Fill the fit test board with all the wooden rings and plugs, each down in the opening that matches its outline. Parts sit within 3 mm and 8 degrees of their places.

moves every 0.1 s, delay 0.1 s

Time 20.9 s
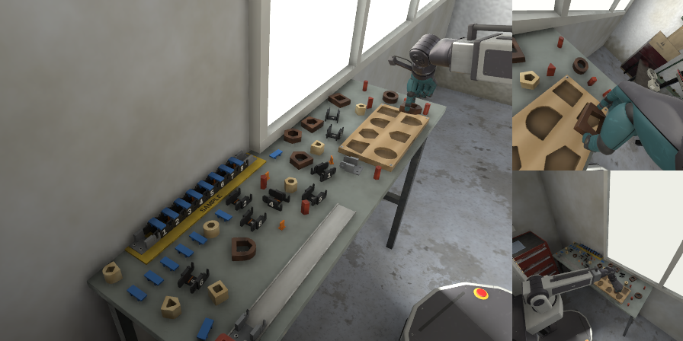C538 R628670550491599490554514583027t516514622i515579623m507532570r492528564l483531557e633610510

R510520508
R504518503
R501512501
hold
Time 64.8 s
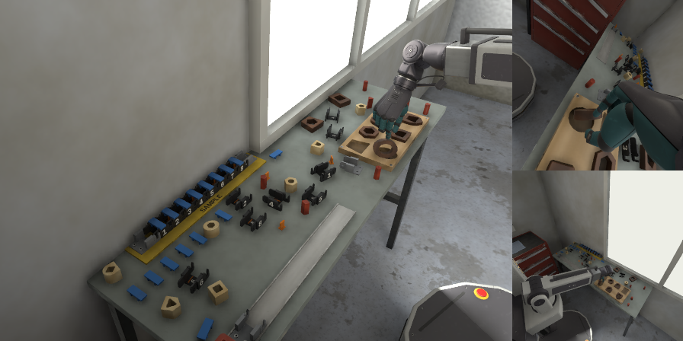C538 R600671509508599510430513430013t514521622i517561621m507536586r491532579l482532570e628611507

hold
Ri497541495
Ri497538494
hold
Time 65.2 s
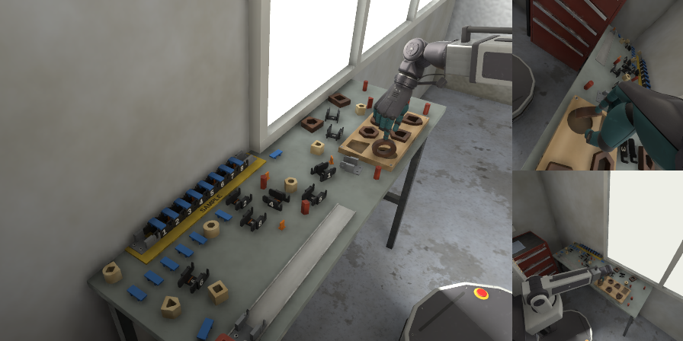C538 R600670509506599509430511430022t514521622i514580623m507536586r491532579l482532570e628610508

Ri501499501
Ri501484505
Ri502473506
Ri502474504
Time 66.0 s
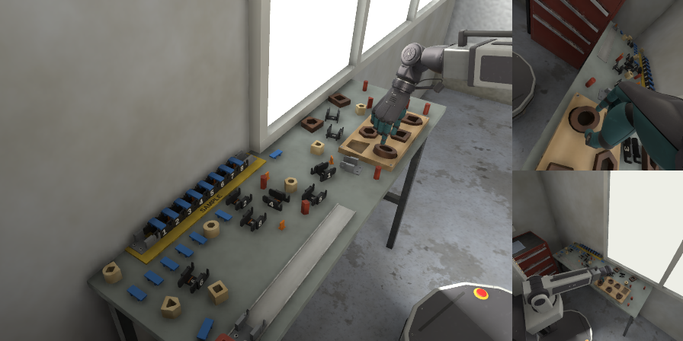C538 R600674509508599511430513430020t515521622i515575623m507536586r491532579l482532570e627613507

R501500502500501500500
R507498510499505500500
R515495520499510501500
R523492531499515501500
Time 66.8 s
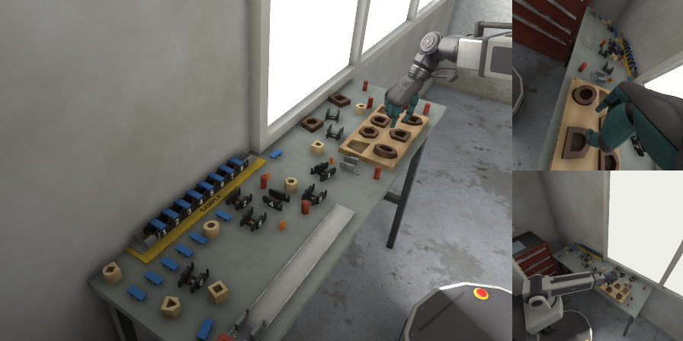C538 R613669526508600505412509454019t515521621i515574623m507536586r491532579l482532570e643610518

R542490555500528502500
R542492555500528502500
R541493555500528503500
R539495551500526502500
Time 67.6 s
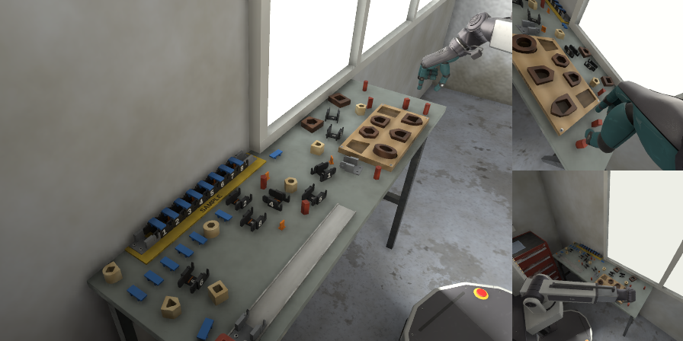C538 R645662568501600499404501527019t515521621i515574623m507536586r491532579l482532570e676607541

R513500519501509500500
R507500510501506500500
hold
hold
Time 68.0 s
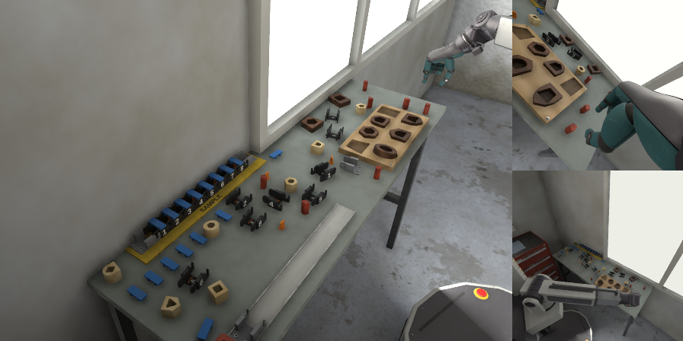C538 R651662576500600499409500541019t515521621i515574623m507536586r491532579l482532570e680607544

hold
hold
R493501492501493500500i500499500
R486501483501486499500t500497501i500503500
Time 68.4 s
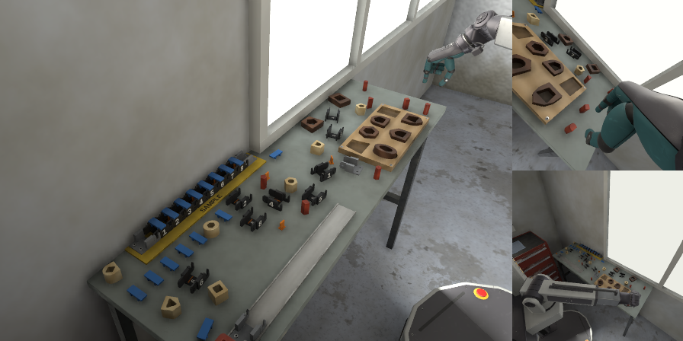C538 R651662576500600500409500541019t515521621i515574623m507536586r491532579l482532570e680607544

R480501475502480499500t500493501i500506500
R476502470502476499500t500490501i500510500
R473503465503473500500t501489500i501511499
R471503462503471500500t501490500i501510499
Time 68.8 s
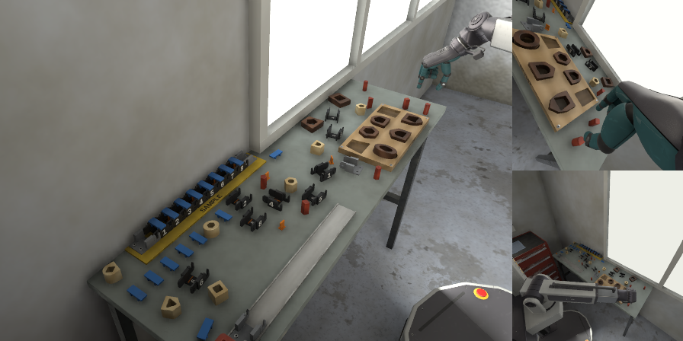C538 R644663566501600503401501515028t514515622i515580623m507536586r491532579l482532570e675607540

R470503461503469500500i500506499
R469504461502469500500
R469505461502469501500
R470506461503469502500
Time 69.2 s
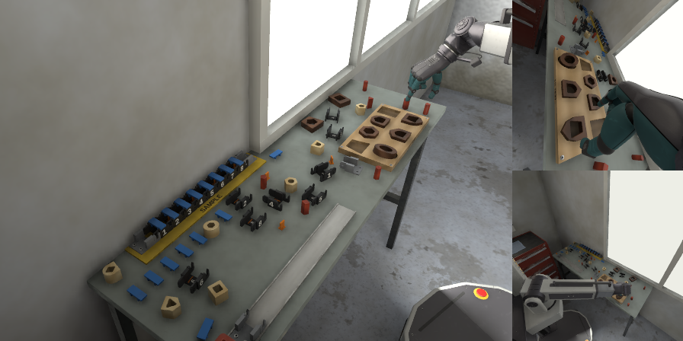C538 R631664550499600508404501472042t515506622i515589622m507536586r491532579l482532570e663608534

R470507461503469502500
R470507461502469502500
R470508461501470502500
R470509461501470502500
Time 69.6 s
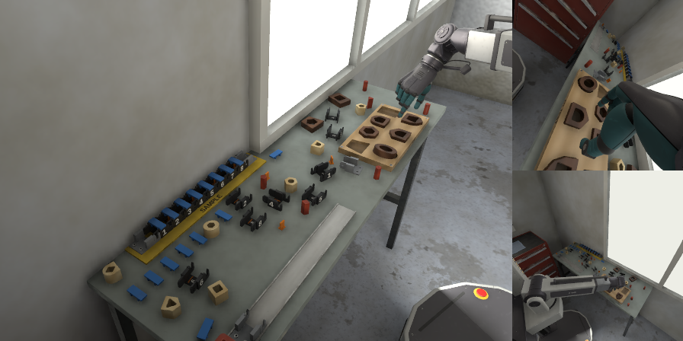C538 R618667533492599511426502433042t516505622i515589622m507536586r491532579l482532570e650610526

R471510463502470503500
R473509466501472503500
R477508471500476503500
R481507476500480502500
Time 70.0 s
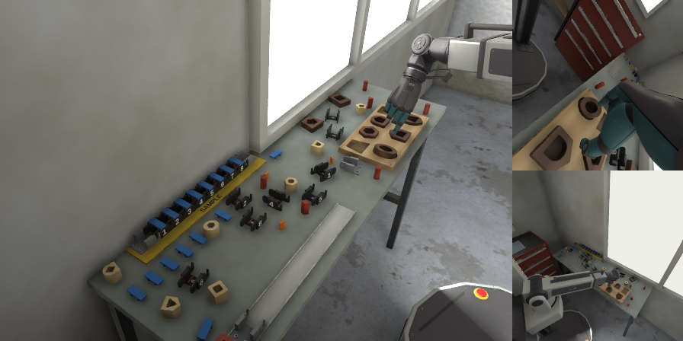C538 R606670517484598509461502408042t516505622i515589622m507536586r491532579l482532570e634613519

R485506482500485502500
R488504486500488502500
R493502493
hold
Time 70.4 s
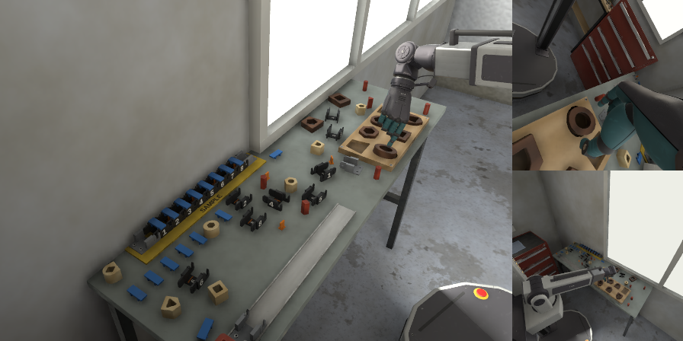C538 R599673508479598505485502401042t516505622i515589622m507536586r491532579l482532570e624615514

R500500501499500500500
hold
hold
hold
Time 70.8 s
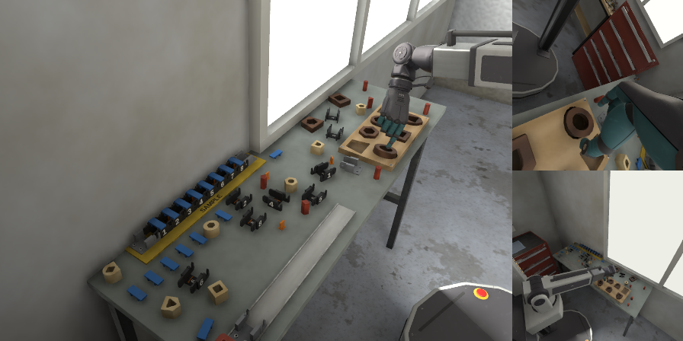C538 R599673507479598504486501401042t516505622i515589622m507536586r491532579l482532570e624615514

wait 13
R502512502497505499500t499503500i500490501
R503524503494510498500t499507500i500487501
R502526503495508498500t500510500
R501520502t500509499i500493500
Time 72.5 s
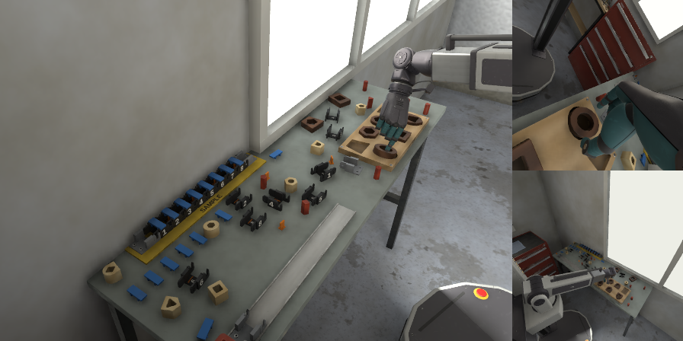C538 R599678507481598502479498402036t515508622i515582623m507536586r491532579l482532570e625620516

R500511501i500501500
R501505501500500500500t501498500i501496500
Rt501505499i502486499m500499497r500499496l501499498
Rt501513498i502477498m500498496l501499496
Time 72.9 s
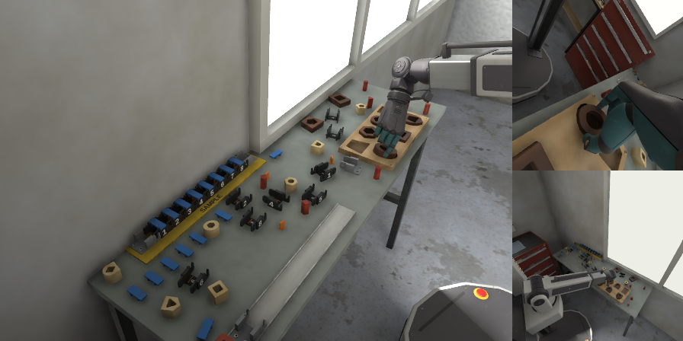C538 R600683508482598500476496403031t515513622i515581623m507536586r491532579l482532570e625625517

R500500501t501517497i503476497m500498496r500499496l502499496
Rt501520496i503473496m500498496r500499496l502499496
Rm500498496r500499496l502500496
Rm500499496r500499496l501499496
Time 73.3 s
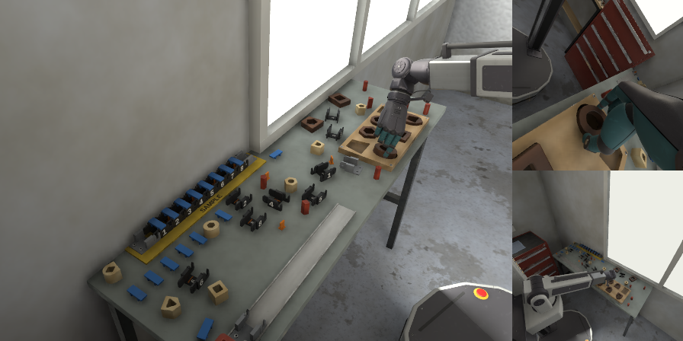C538 R599684507482598500476496403028t515514622i515579623m507534582r491531575l483531566e625625516

Rm500499496r500499496l501499496
Rm500499496r500499496l500499496
R500499501m500499496r500499496
R500493501m500499496r500499496
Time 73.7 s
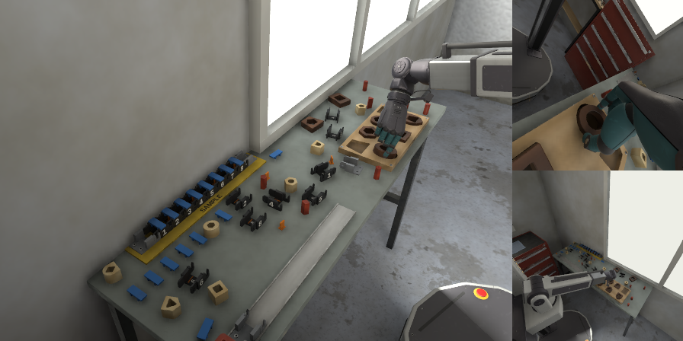C538 R600684507482598500476496403027t515514622i515578623m507533577r491529571l484530560e625625516

R500485501500501500500m500499496r500500496l500501499
R500478501501504498500m500500496r500500496
R499475500502508496500
R498478498503514494500i503475496m500501498r500500496l500501500
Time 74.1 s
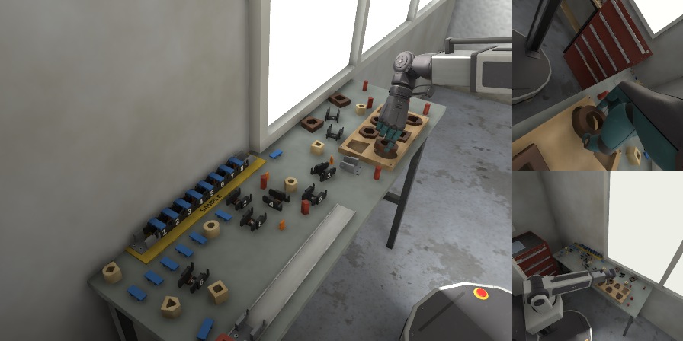C538 R600678508483599501474497404026t515513622i515578623m507532572r492529567l483530557e626620516

R498485498503519492500
R498496498503521490500
R497504499502521490500
R497512499502518492500
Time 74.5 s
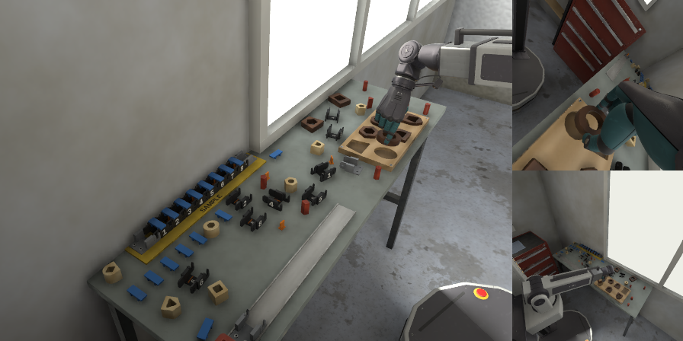C538 R599672507496600509451506413027t515513622i515578623m507533570r492529565l483531556e626613510

R499517500501513494500
R500518500500507496500
R500516501
R500509501
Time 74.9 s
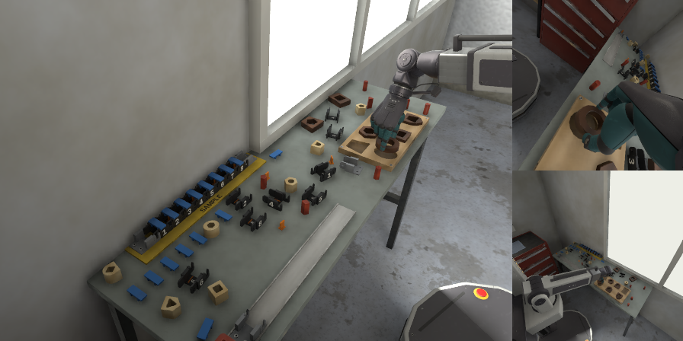C538 R599678506508599510435512425027t515513622i515578623m507533570r492529564l483531556e625616506

hold
hold
R501502501504501501500
R502504501507502501500
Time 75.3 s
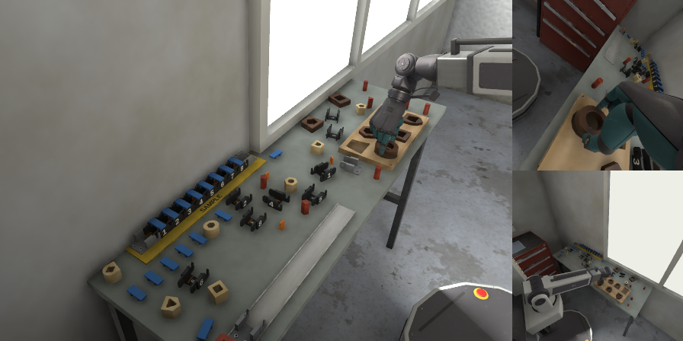C538 R599680506508599510435513425027t515513622i515578623m507533570r492529564l483531556e625618507

R502504500505501500500
R500503500502500500500
R499502500
R499501499
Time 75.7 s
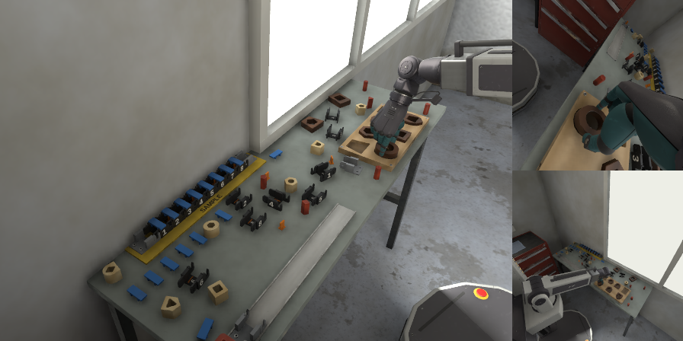C538 R599682507508598516434517427027t515513622i515578623m507533570r492529564l483531556e626619503

R500501500497500502500
R501502502494500504500
R502503503492500506500
R502503503492500506500
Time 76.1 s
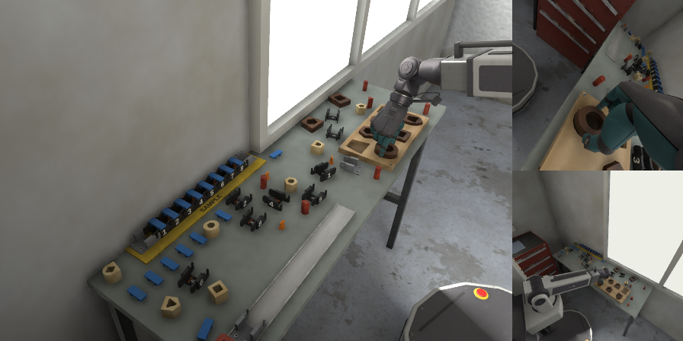C538 R599682506505599513434513426027t515513622i515577623m507533570r492529564l483531556e627620505

R501503503
R501504502t501519496i502476496
hold
hold
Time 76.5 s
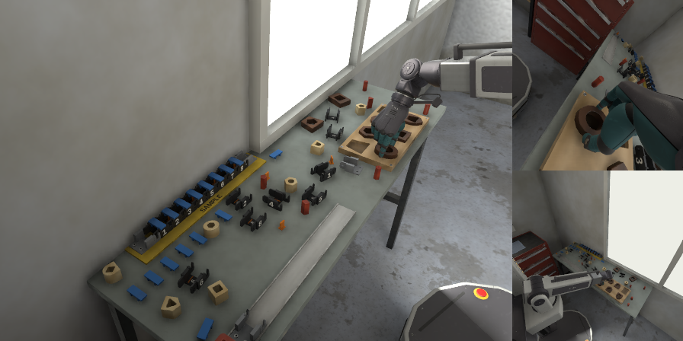C538 R599684507500600506433504426027t515513622i515577623m507533570r492529564l483531556e629623509

hold
R500499501t500509499i501488499r500500499
Rt501500500i501500500r500500501l501500500
Rt500499500i500501500r499500500l500500499
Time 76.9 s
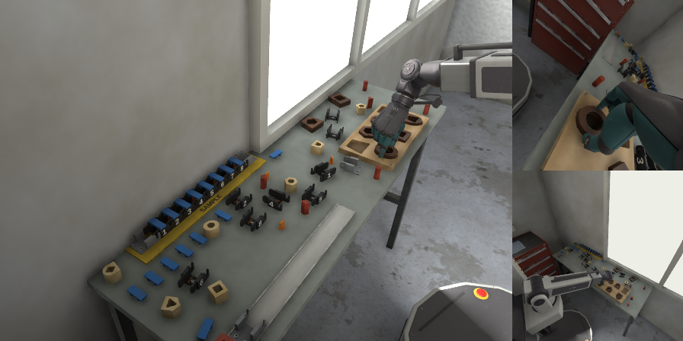C538 R600684507500600506433504426027t515513622i515578623m507533570r492529564l483531556e629623508

Rr500500499l499500500
Rt500499500i499500500r500500499l500500501
Rt500499500i500501500l500500501
Rt500495500i501504500m500500501r500500501
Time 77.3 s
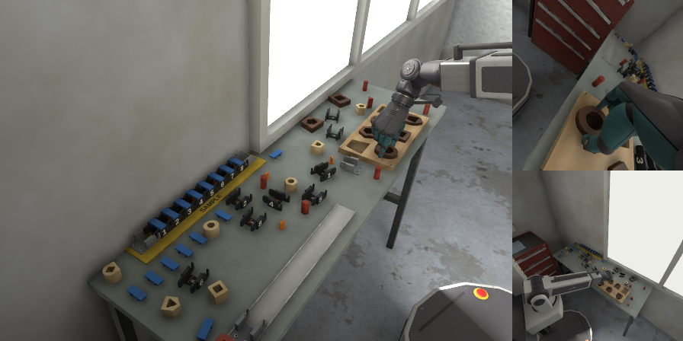C538 R600684507500600506433504426030t516511623i514580623m507533570r492529565l482531556e629623508

Rt500493499i501508499m500501508r500500505l500500506
Rt499496499m500502509r500501509l500500509
Rt499500500m500502509l500501510
Rt500503500i500499500m499502508r500502506l500501505
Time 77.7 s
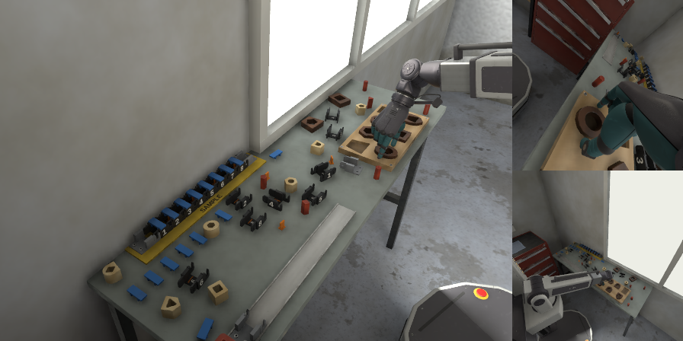C538 R600684507500600506433504426040t515505622i515587622m507533576r492529570l482531561e629623508

R500493503t500502500i500500501m499502507r500501503l500501502
R499482505500501501500m500502505r500501503l500501502
R497476515501502502500m500501503l500500504
R493476529502502503500l500500504
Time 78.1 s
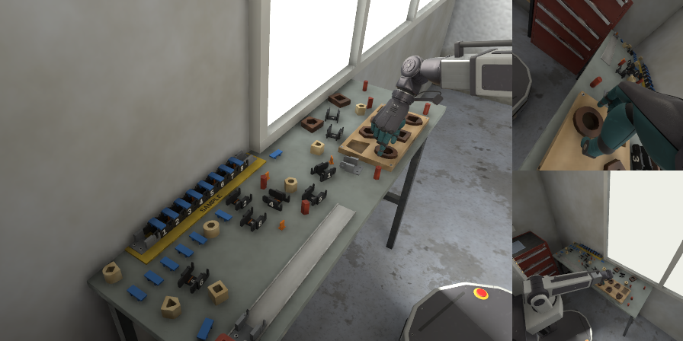C538 R599680508499600506433504426039t515507622i515588622m506536585r492531576l482532567e629620509

R489481545503503505500r500500501
R487488557505504506500
R486494562506505507500
R485496564506506507500
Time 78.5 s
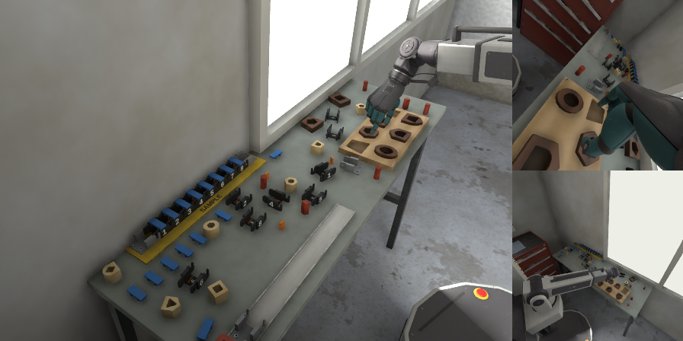C538 R595672525493599510429503429039t515508622i515588622m506536586r492531578l482532570e628614522

R485498563507505507500
R484500564507505507500
R484502564507505507500
R485503564507506506500
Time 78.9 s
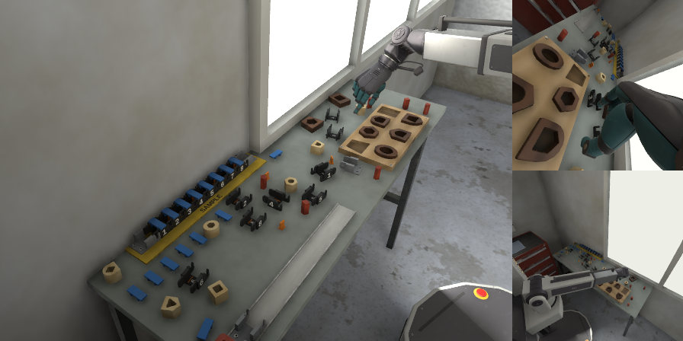C538 R588671552485597520424501435039t515508622i515588622m506536586r492531578l482532570e626615542

R486504560507505506500
R486505556507505506500
R488506547506504505500
R490507538505503504500
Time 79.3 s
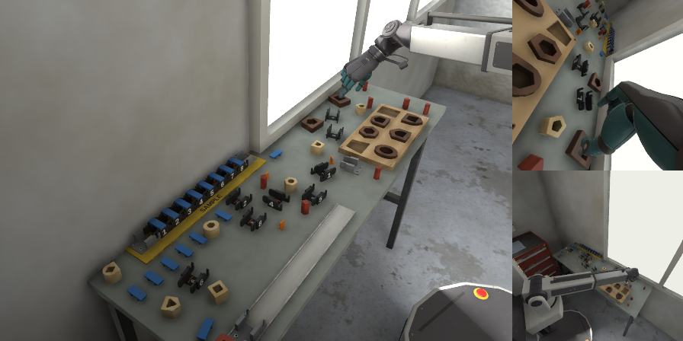C538 R581672578478593529420500441039t515508622i515588622m506536586r492531578l482532570e624618561

R493509528504503503500
R496510519503502502500
R498508511502501501500
hold
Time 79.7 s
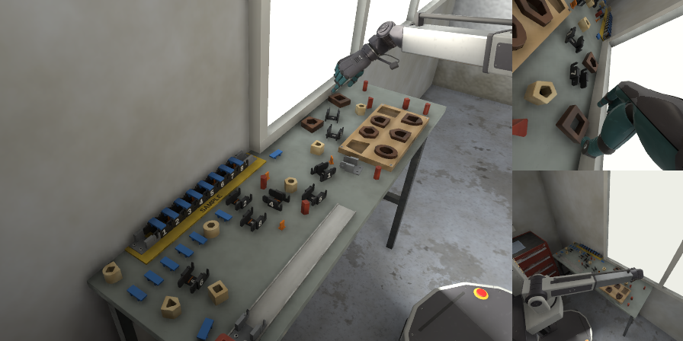C538 R578676591476590535417499444039t515508622i515588622m506536586r492531578l482532570e622622570

R500501501
hold
Rt500499500
R500508501t500502500i500497500
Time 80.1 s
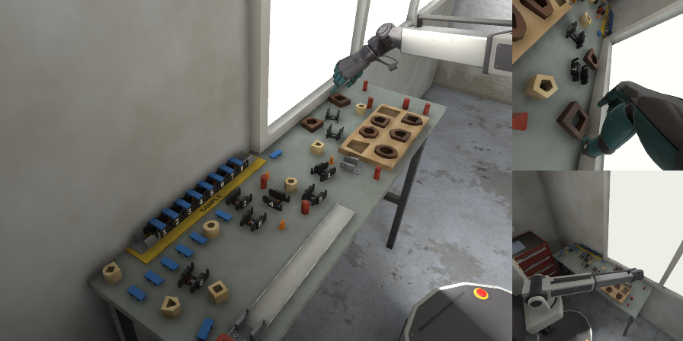C538 R578677592475590536417500444039t515508622i515588622m506536586r492531578l482532570e622623571

R501520501t500506500i500493500
R501526501t500509500i500490500
R501524501t500509500i500491500
R500515500i500493500
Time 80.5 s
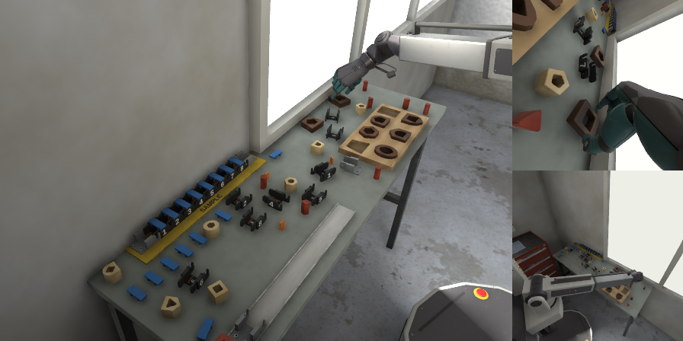C538 R578685592475590536417500444029t515514622i515580623m506536586r492531578l482532570e622629571

R500507500t500502500i500498500
Rt501501500i501490500m500500499r500500499l501500499
Rt502510498i502481498m500498496r500499496l501499497
Rt502517497i502476497l502499496
